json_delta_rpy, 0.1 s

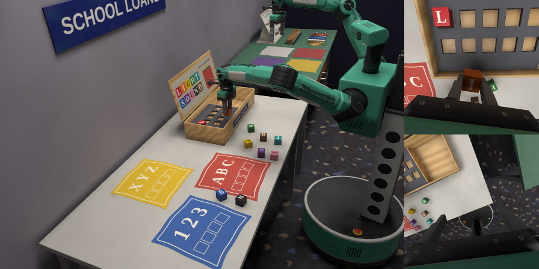R 578 -31 432, 0 0 -100, 0 -100 0, 110. L 612 433 156, -1 0 -100, 3 -100 0, 34. Base. Camera -289 1719 961, 55 -65 -52, -79 -61 -7

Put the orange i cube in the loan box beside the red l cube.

{"left": {"position": {"x": 20.9, "y": 6.1, "z": -0.2}, "rotation": {"roll": -0.2, "pitch": -0.1, "yaw": 2.3}, "grip": 0.24}}
